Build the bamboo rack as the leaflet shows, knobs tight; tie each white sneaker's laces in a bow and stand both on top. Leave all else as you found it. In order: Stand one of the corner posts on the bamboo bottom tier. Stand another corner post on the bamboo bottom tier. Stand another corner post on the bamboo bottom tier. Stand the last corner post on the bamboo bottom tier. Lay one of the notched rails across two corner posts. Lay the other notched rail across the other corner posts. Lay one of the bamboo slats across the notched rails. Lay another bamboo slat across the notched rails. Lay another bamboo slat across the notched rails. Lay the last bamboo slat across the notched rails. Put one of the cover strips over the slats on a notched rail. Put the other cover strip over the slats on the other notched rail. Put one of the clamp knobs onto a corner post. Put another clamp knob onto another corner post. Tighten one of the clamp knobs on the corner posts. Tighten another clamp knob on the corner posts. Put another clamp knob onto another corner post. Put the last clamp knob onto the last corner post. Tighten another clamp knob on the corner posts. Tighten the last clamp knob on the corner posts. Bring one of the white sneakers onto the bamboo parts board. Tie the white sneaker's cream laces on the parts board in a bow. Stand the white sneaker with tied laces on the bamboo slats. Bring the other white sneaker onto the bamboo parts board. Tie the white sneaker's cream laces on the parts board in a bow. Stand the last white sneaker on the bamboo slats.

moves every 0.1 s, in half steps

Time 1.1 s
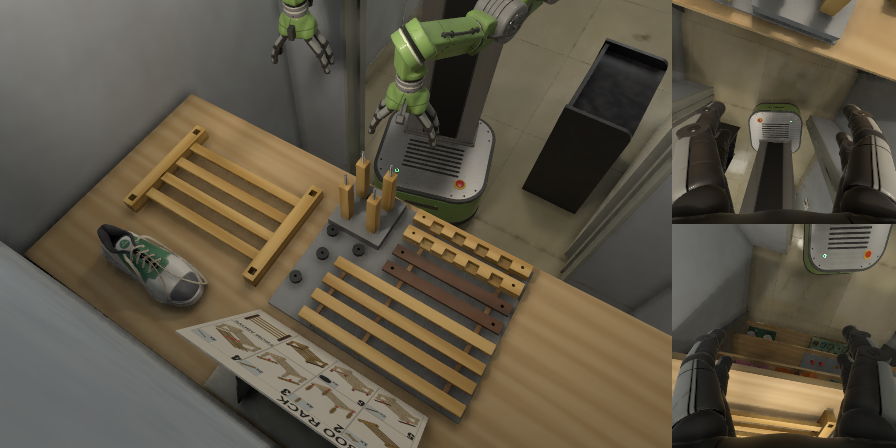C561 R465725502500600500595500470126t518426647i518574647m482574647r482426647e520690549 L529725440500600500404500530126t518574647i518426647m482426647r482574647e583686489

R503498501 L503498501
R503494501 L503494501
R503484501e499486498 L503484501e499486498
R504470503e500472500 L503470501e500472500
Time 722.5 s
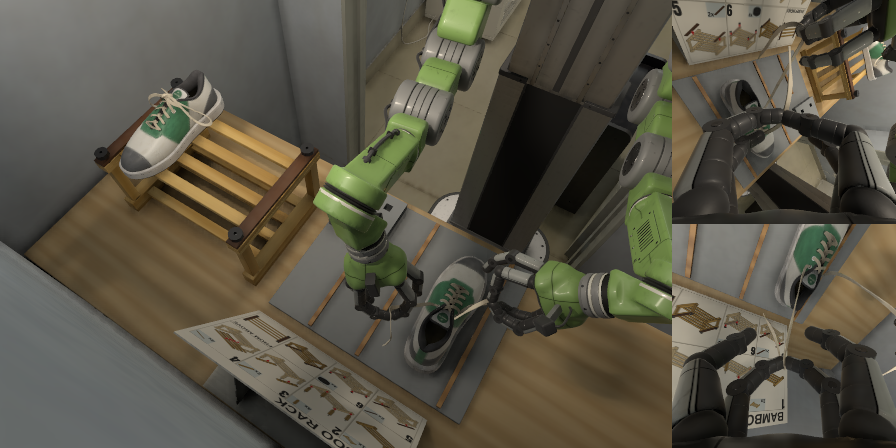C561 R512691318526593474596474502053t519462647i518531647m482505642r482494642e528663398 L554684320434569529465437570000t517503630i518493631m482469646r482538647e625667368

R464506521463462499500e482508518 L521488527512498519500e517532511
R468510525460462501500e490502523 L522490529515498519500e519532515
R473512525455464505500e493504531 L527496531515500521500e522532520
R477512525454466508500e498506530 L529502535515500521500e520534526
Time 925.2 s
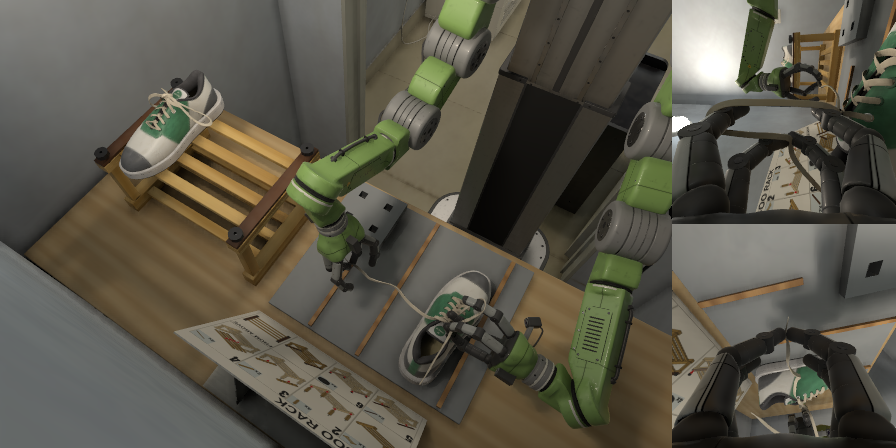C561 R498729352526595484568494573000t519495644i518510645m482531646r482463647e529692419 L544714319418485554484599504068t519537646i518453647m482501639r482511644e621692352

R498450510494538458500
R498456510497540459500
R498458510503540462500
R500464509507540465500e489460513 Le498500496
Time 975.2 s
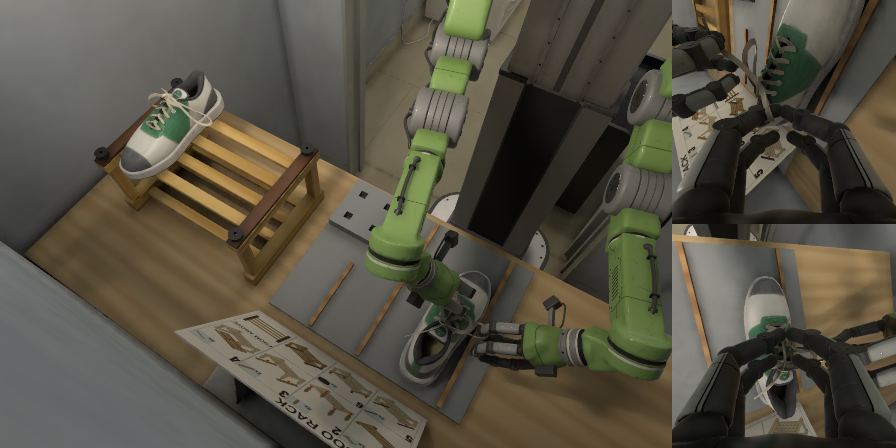C561 R544717332549587505570465438000t518496644i518510644m482516647r482484646e538671401 L558725310428567520564574482000t518502643i518491644m482488646r482511646e628691371

Rm500511500r500489500
Rm500511500r500489500
Rm500508500r500488500
Rr500491500
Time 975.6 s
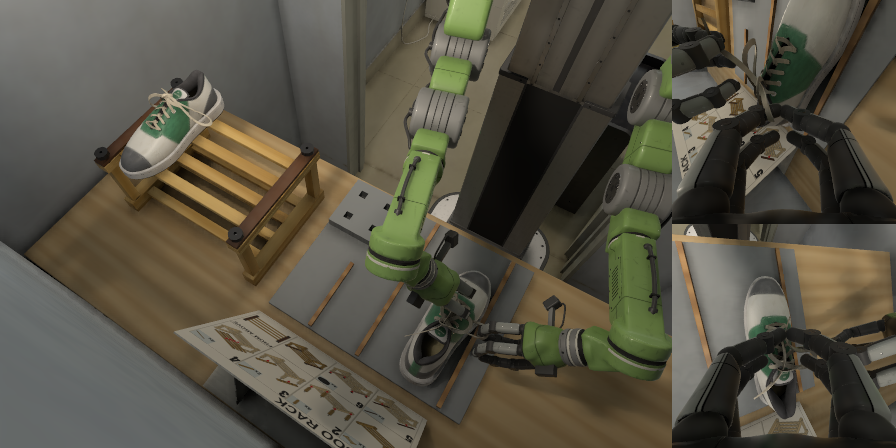C561 R544717332549587505570465438000t518496644i518510644m482528647r482470647e538671401 L558725310428567520564574482000t518502643i518491644m482488646r482511646e628691371

hold
hold
hold
hold
Rm500490501r500512500
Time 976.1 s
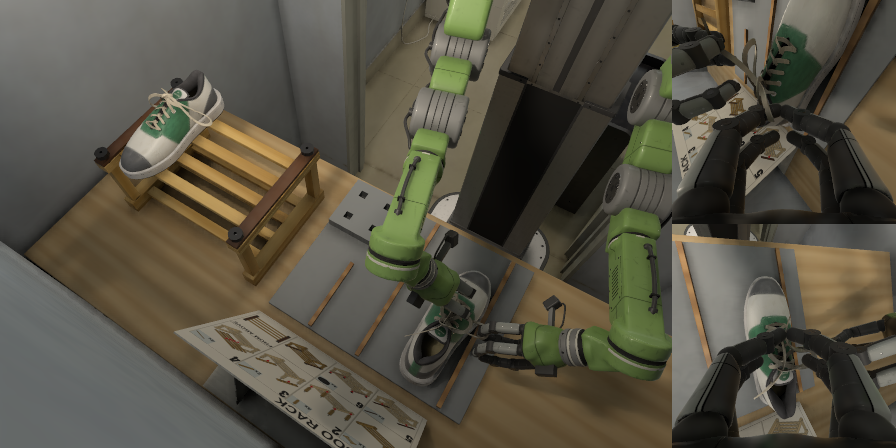C561 R544717332549587505570465438000t518496644i518510644m482529647r482466647e538671401 L558725310428567520564574482000t518502643i518491644m482488646r482511646e628691371

hold
Rm500489500r500512500
Rm500490499
hold
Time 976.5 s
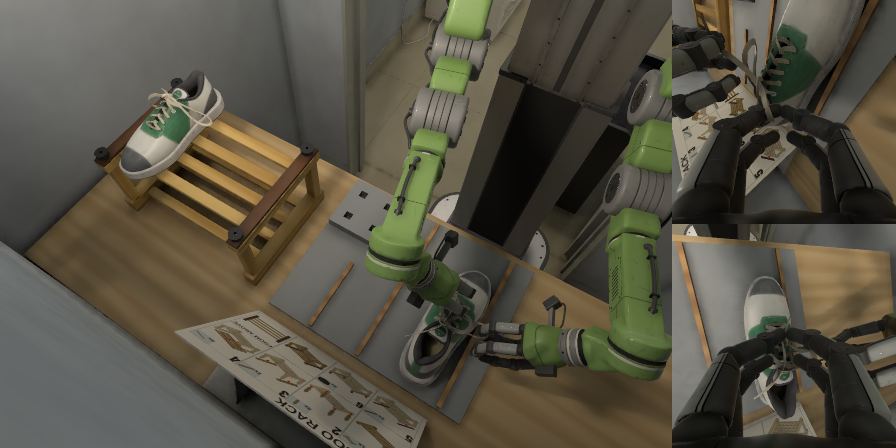C561 R544717332549587505570465438000t518496644i518510644m482516647r482479647e538671401 L558725310428567520564574482000t518502643i518491644m482488646r482511646e628691371

hold
hold
hold
hold
R494504501499488498500 L497498504499506498500
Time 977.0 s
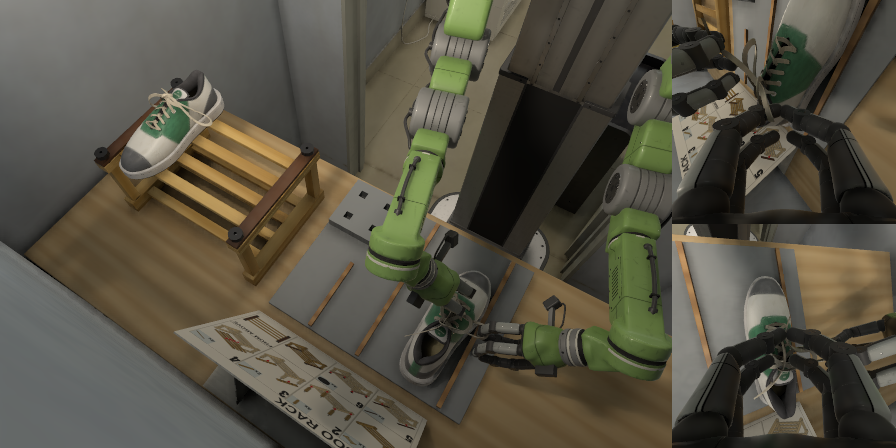C561 R544717332549587506570464438000t518496644i518510644m482513647r482480647e538671401 L558725310429567520565574482000t518502643i518491644m482488646r482511646e628691371

R488508502498478496500 L494498505498512496500
R485512501497472495500 L491498505498514496500
R485512501496472493500 L493500504498514496500
R485512501496474493500 L494498505497514495500
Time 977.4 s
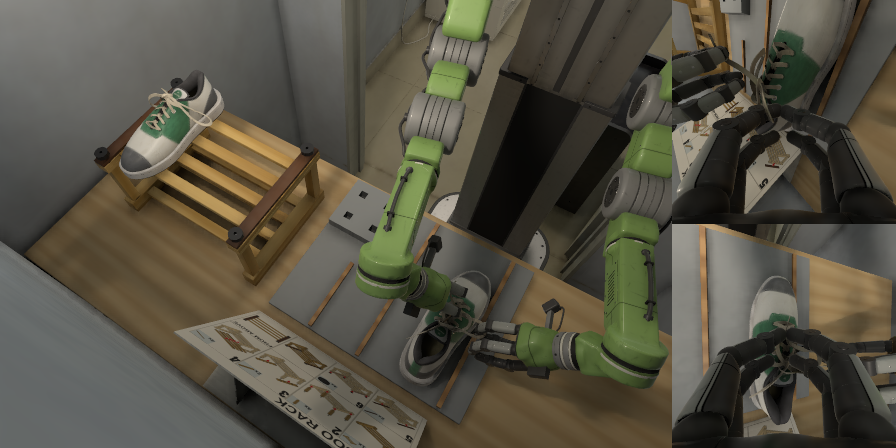C561 R541720332551585514579460454000t518496644i518510644m482513647r482480647e535669397 L556725311433569526564572474000t518502643i518491644m482488646r482511646e626689367

R486510503497474495500 L493498508499514494500
R486510503497472495500 L493496508498514496500
R488510502497474495500 L493498508498514496500
R492506502498484496500
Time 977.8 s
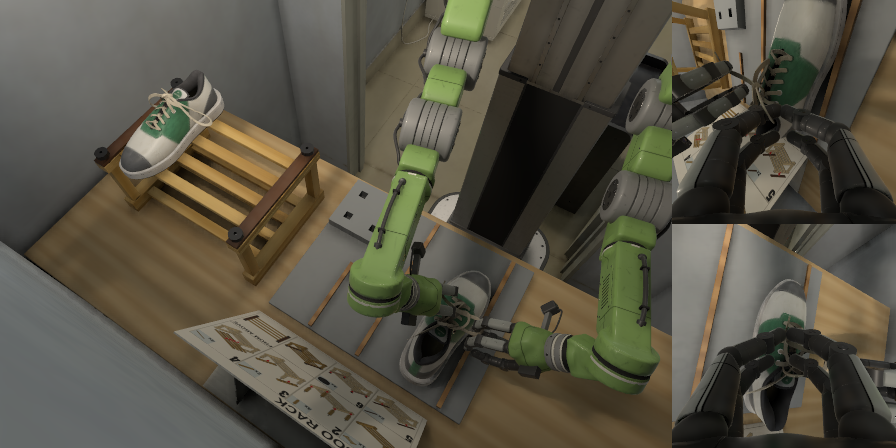C561 R538723332551583523584456470000t518496644i518510644m482513647r482480647e533666391 L555725312438572531564570467000t518502643i518491644m482488646r482511646e624687364

L499500503499504498500
L501498502
L501496502500500500500
hold
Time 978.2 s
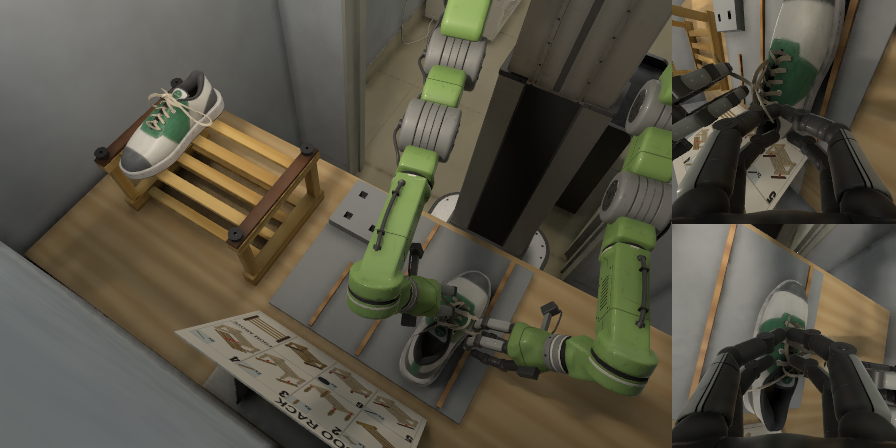C561 R538723332551583523585456471000t518496644i518510644m482513647r482480647e533666390 L555725312438572532564570466000t518502643i518491644m482488646r482511646e623686364

hold
L499500503
hold
L499500503
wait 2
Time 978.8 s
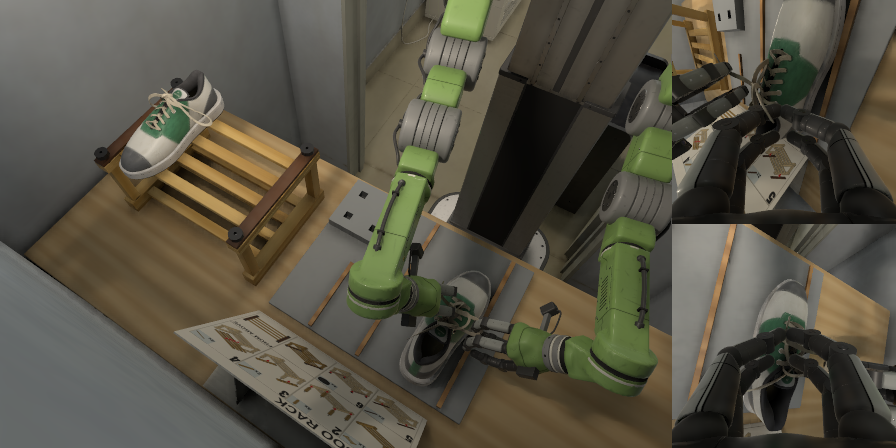C561 R538723332551583523585456471000t518496644i518510644m482513647r482480647e533666390 L555726312438572532564570467000t518502643i518491644m482488646r482511646e623687363

L499492503501500502500
L499484503502500504500
L497480504502500504500
L498482505502500504500
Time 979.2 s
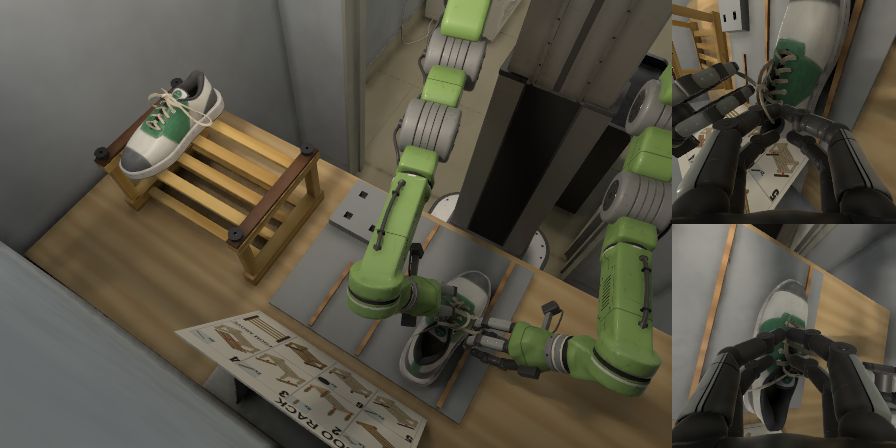C561 R538723332551583523585456471000t518496644i518510644m482513647r482480647e533666390 L554723312437570533562571467000t518502643i518491644m482488646r482511646e623686363

L498482505502500504500
L497480504503500505500
L497480504503500505500
L497482504502500504500
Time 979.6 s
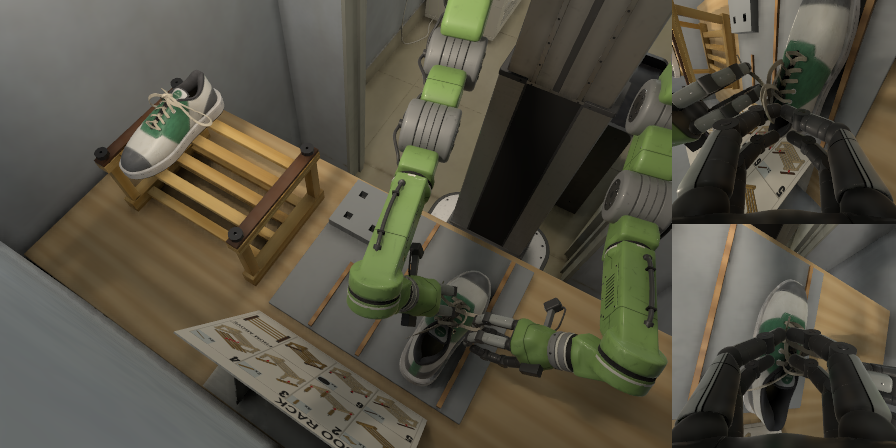C561 R538723332551583523585456471000t518496644i518510644m482513647r482480647e533666390 L554720313435568534560573468000t518502643i518491644m482488646r482511646e624685363

hold
hold
hold
hold
R502506504
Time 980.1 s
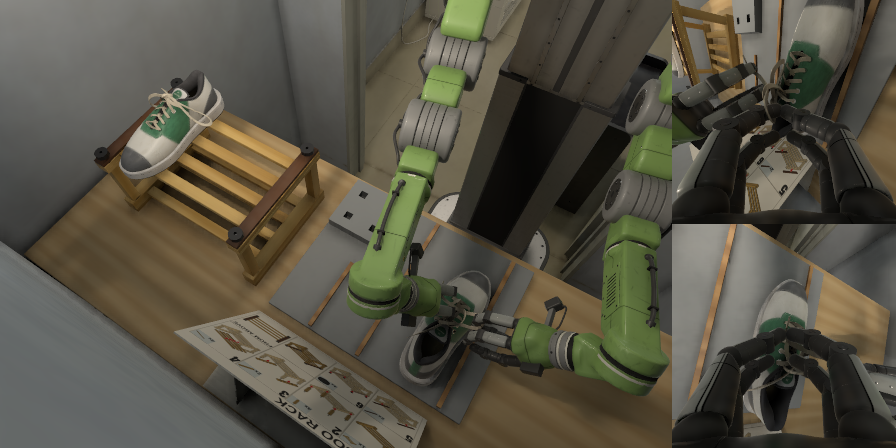C561 R538723332551583523585456471000t518496644i518510644m482513647r482480647e533666390 L553718313434567534560574469000t518502643i518491644m482488646r482511646e624685363

R502512504
R505514504
R508512503
R511508503
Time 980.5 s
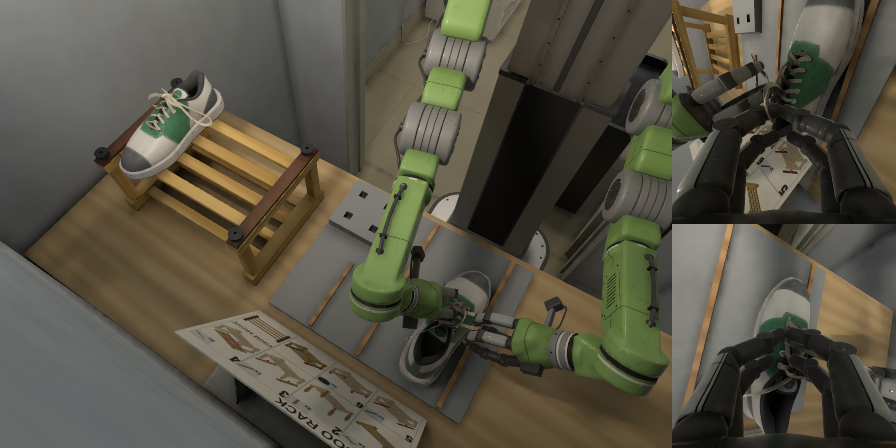C561 R539726332551583523585456471000t518496644i518510644m482513647r482480647e533668390 L553718313434567534560574469000t518502643i518491644m482488646r482511646e624685363

R513504503
R512506505
R510510506
R505508504
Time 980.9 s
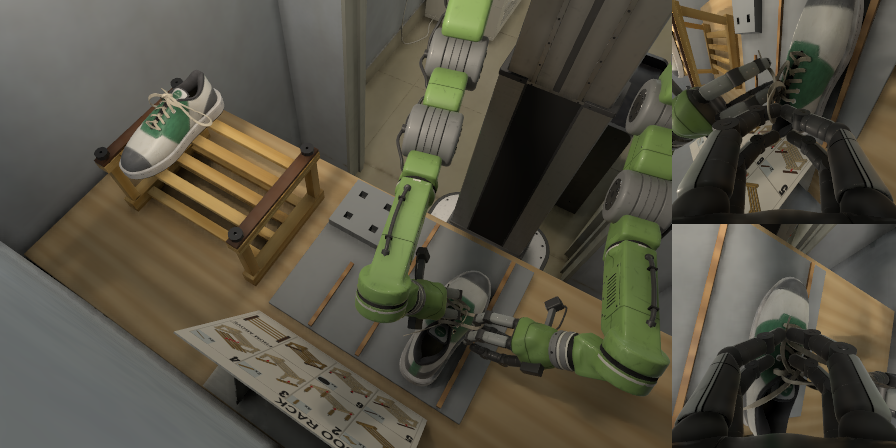C561 R541728332551583523585456471000t518496644i518510644m482513647r482480647e534670391 L553718313434567534560574469000t518502643i518491644m482488646r482511646e624685363

R502502504
hold
hold
hold
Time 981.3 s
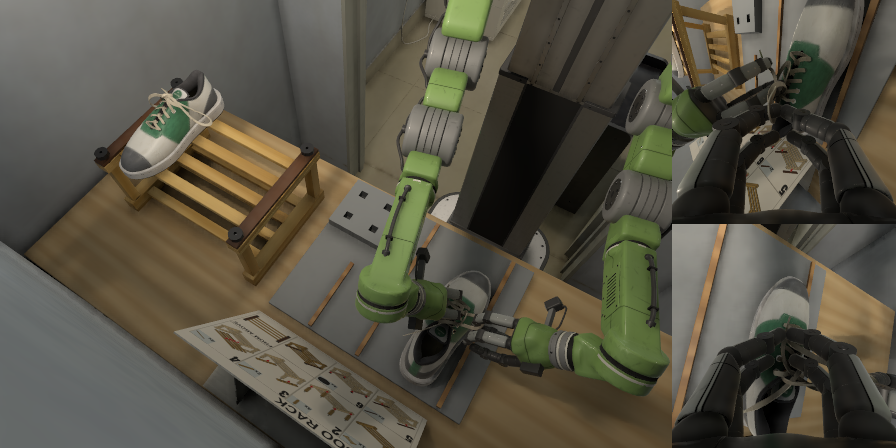C561 R541728332551583523585456471000t518496644i518510644m482513647r482480647e534671391 L553718313434567534560574469000t518502643i518491644m482488646r482511646e624685363

hold
Rm500498500
Rm500484493r500515496
Rr500517493
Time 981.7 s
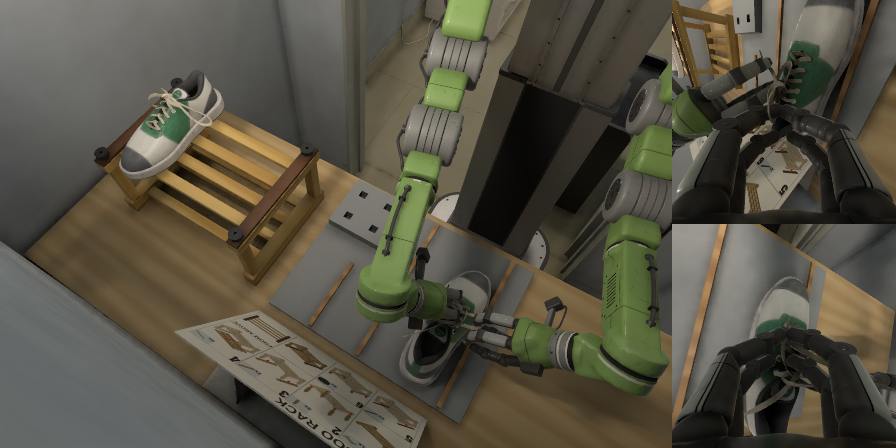C561 R541728332551583523585456471000t518496644i518510644m482511646r482481646e534671391 L553718313434567534560574469000t518502643i518491644m482488646r482511646e624685363

Rm500484492r500517493
Rm500484491r500516492
Rr500516492
hold
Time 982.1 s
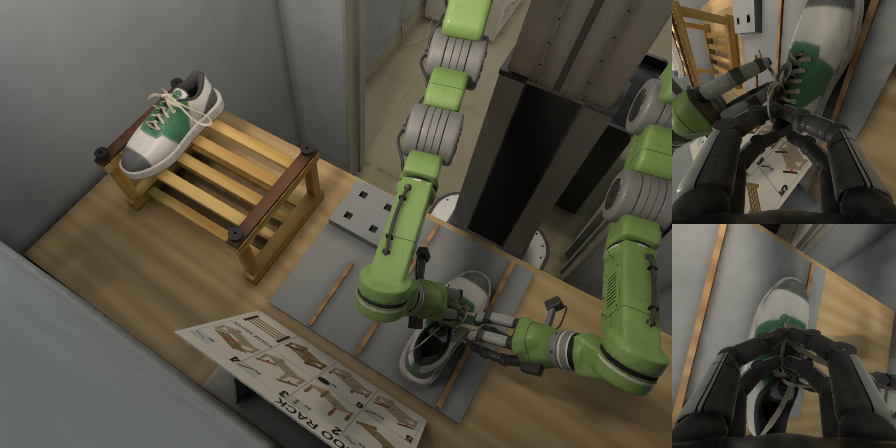C561 R541728332551583523585456471000t518496644i518510644m482506643r482490643e534670391 L553718313434567534560574469000t518502643i518491644m482488646r482511646e624685363

hold
hold
hold
hold
hold
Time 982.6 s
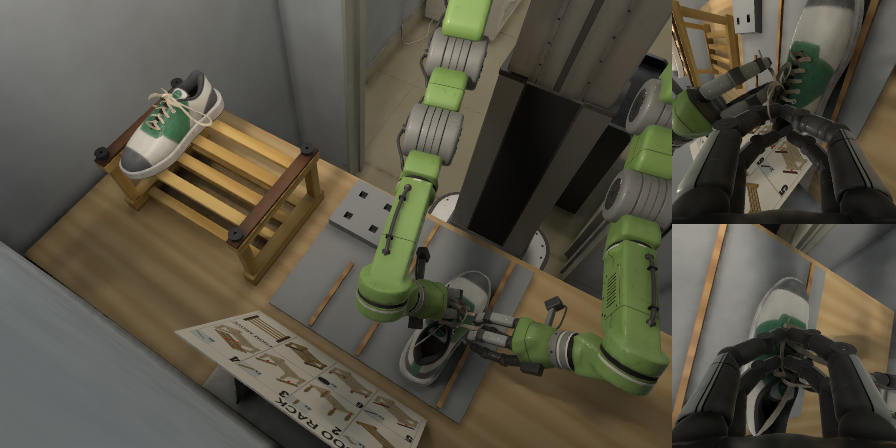C561 R541728332551583523585456471000t518496644i518510644m482506643r482490643e534670391 L553718313434567534560574469000t518502643i518491644m482488646r482511646e624685363

R495496507496508500500 L497500504
R491492514492514497500 L496504505
R488490515489518497500 L496506505
R486492516488518495500 L494504505499500498500
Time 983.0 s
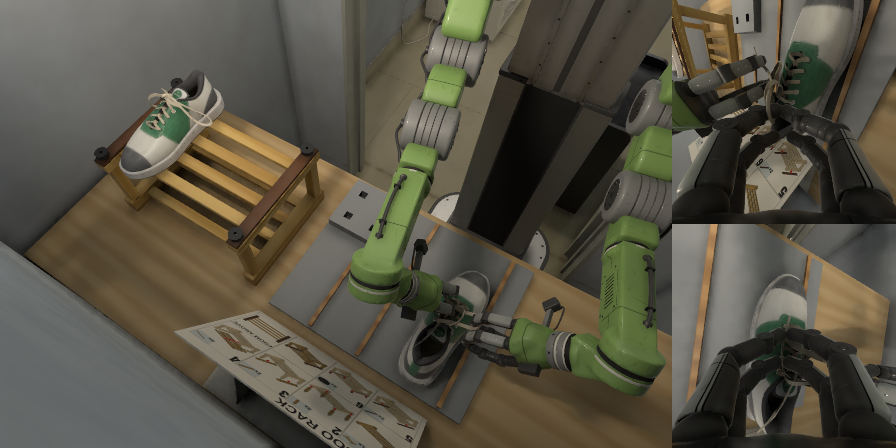C561 R540726334554583512581453466000t518496644i518510644m482505643r482490643e534674397 L553719313434567534560574469000t518502643i518491644m482488646r482511646e623685363

R486494516487518496500 L494504505
R488496515487518496500 L496506505499500498500
R489498513487518497500 L496506505
R489500513487518497500 L495506503497500499500
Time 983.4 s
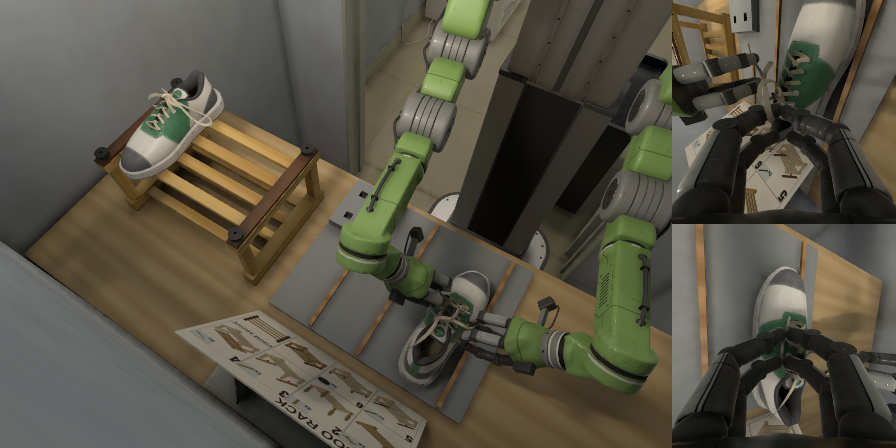C561 R537726336556583497575447460000t518496644i518510644m482505643r482490643e534680407 L551721314435568534560573468000t518502643i518491644m482488646r482511646e623685363

R487500514486518498500 L495506503496500497500
R489498513487516497500 L497504504
R493498508492510497500 L499502503
hold
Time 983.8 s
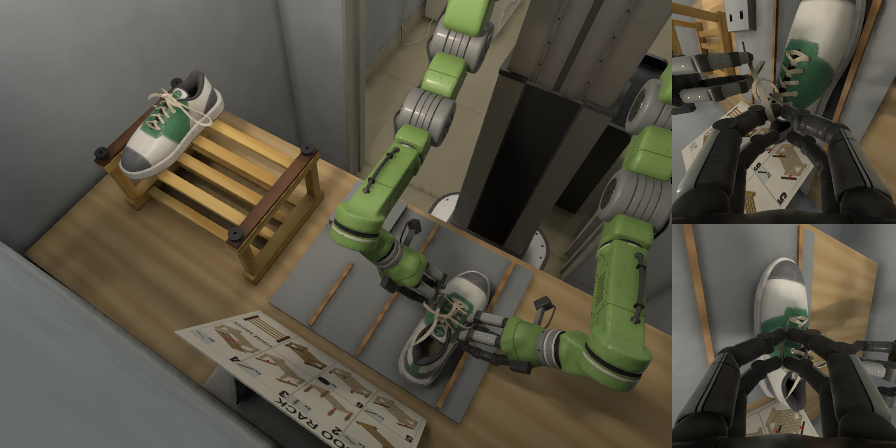C561 R535726337556581485570443457000t518496644i518510644m482505643r482490643e535685414 L551722314436569533561572467000t518502643i518491644m482488646r482511646e622686364

R501500502
hold
R501500502501500502500 L501498502
R502500504502500508500 L499498503
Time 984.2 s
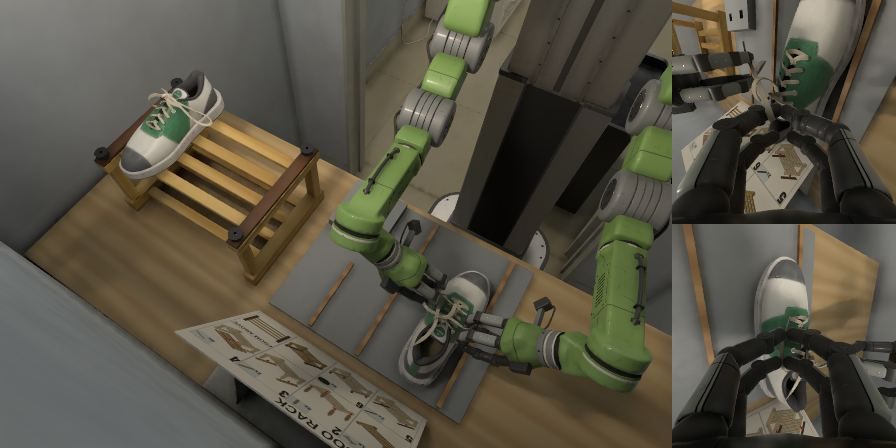C561 R535726337556582486571444457000t518496644i518510644m482505643r482490643e535685414 L551722314436569533561572467000t518502643i518491644m482488646r482511646e622686363

R502500504504498516500 L500500504
R502500504505496522500 L500502504
R501498502505496522500 L499502503
R503500501505498522500 L499502503
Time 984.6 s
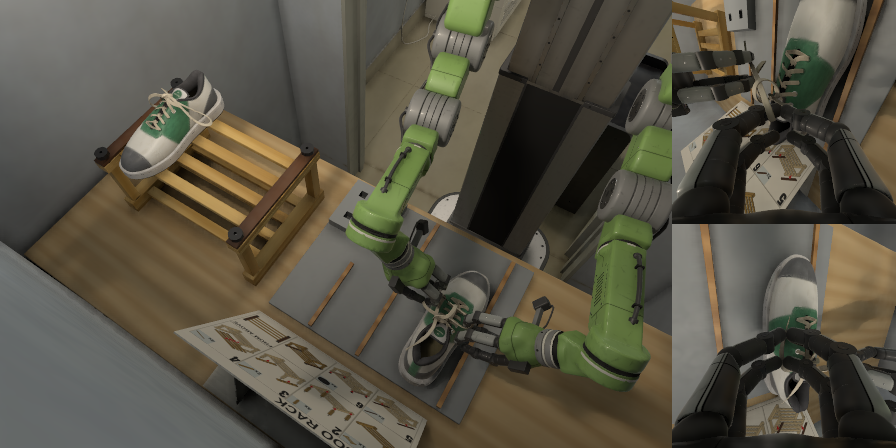C561 R535726338543590490579457457000t518496644i518510644m482505643r482490643e538685414 L550723314436569533561572467000t518502643i518491644m482488646r482511646e622686364

R501502502505498522500 L497502504
R497502506504498521500 L497502504
R491502509500498518500 L497502504
R487502509499496516500
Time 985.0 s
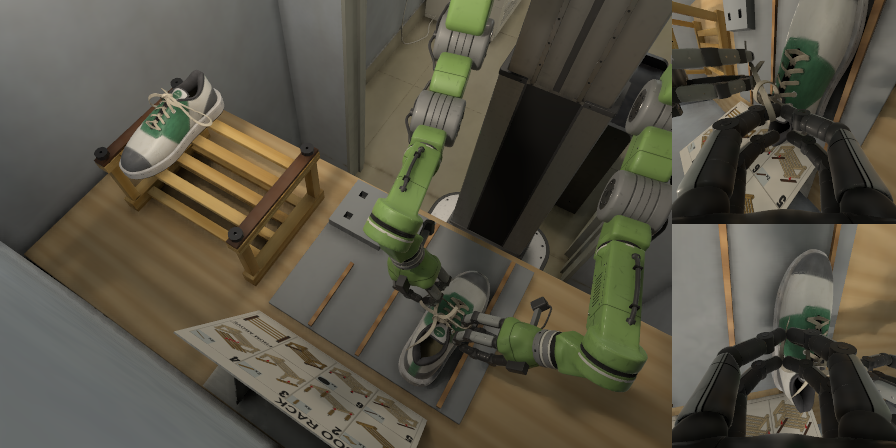C561 R533727338530595492585469457000t518496644i518510644m482505643r482490643e541685414 L550723314436569533561572467000t518502643i518491644m482488646r482511646e622686364

R487502509501496515500 L499502503
R487504509500498513500 L499502503
R487504509498498514500 L499502503
R486504512498496514500 L499500503
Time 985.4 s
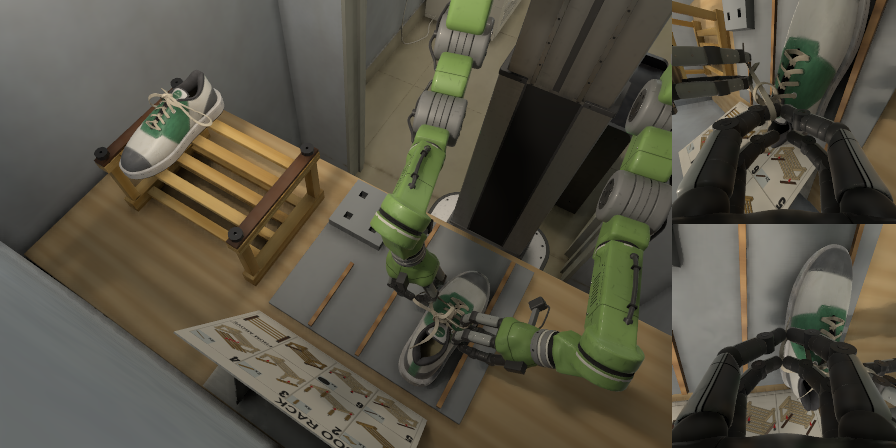C561 R530728340520598492589478459000t518496644i518510644m482505643r482490643e542687415 L549724315436569533561572468000t518502643i518491645m482488646r482511646e622687364

R488504511500496513500 L499500503
R490502507
hold
hold
hold
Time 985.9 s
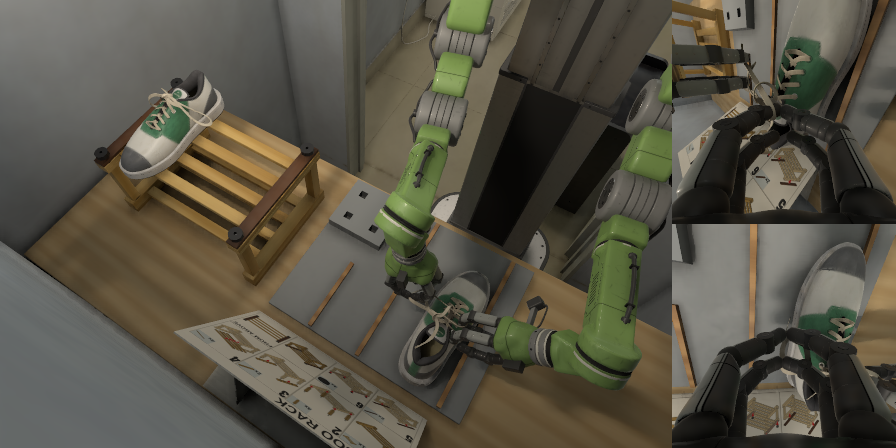C561 R528729341516598493590482460000t518496644i518510644m482503642r482491643e543687416 L549725315436569533561572468000t518502643i518490645m482488646r482511646e622687364

R494500505500504500500 L501496502
R490500507500506500500 L497496504
R488500508500506500500 L495496503
R487500509500506500500 L495496503
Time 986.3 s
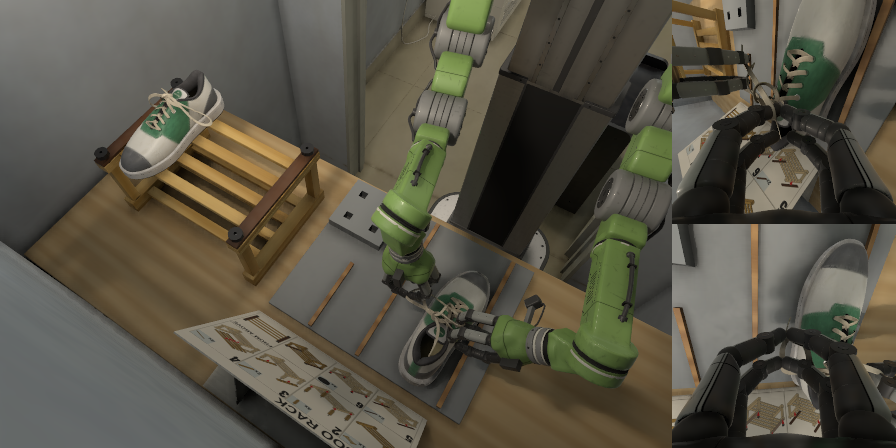C561 R527729341516598492589482457000t518496644i518510644m482503642r482491643e542688416 L548725316436569533561572468000t518502643i518490645m482488646r482511646e622687364

R487500509500506500500 L496494502
R487500509500506500500 L497494504
R488500511 L497496504
R488498511501504502500 L497496504
